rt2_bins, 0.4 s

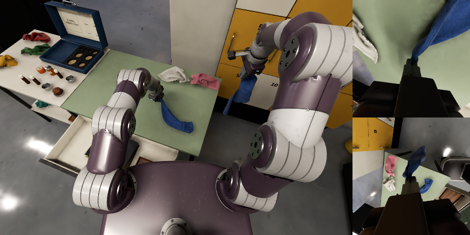R 513 -294 521, 25 -5 -97, -96 -14 -24, 4. L 628 115 210, 36 0 -93, -81 49 -32, 4. Base. Head 0 60. Camera 11 -1 1025, 50 0 -87, 0 -100 0

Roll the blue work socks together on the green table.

0 128 128 128 128 128 128 255 141 142 99 128 127 128 248 128 128 128 128 128
